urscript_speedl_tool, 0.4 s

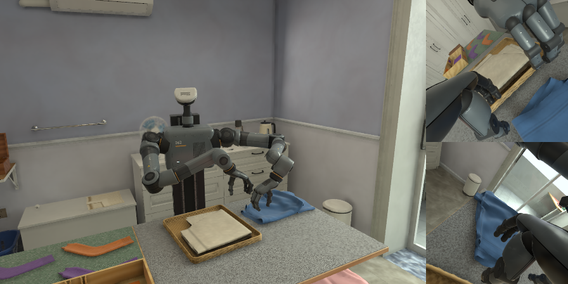R 115 578 1380, -1 100 0, 92 1 39, 68, tips 17 4 123, 27 89 125, 6 89 124, -16 89 121. L 214 603 1267, -1 100 2, 95 1 32, 46, tips 16 -15 123, 26 -78 125, 6 -78 125, -15 -78 121. Base. Camera 1541, -1 22 97, 100 3 0

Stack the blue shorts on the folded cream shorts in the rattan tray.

speedl(in_tool([-0.022, 0.093, 0.102, 0.01, 0.00, -0.12]), a=5) # right
rq_move(74) # right
set_thumb([0.000, 0.000, 0.000]) # right
set_index([0.000, 0.000, 0.000]) # right
set_middle([0.000, 0.000, 0.000]) # right
set_ring([0.000, 0.000, 0.000]) # right
speedl(in_tool([0.026, 0.014, 0.053, 0.00, 0.04, 0.02]), a=5) # left
rq_move(134) # left
set_thumb([0.000, 0.000, 0.000]) # left
set_index([0.000, 0.000, 0.000]) # left
set_middle([0.000, 0.000, 0.000]) # left
set_ring([0.000, 0.000, 0.000]) # left
set_base([0.000, 0.000, 0.000])
